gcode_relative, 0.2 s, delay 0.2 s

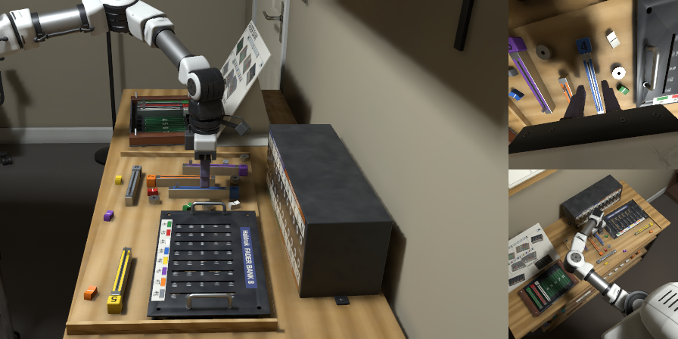R 792 -130 858, 0 1 -100, 8 -100 -1, 30. Base. Camera 874 -1287 1462, 2 89 -45, 100 0 5

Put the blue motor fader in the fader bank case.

G91 G1 X-0.2 Y-0.3 Z-10.5
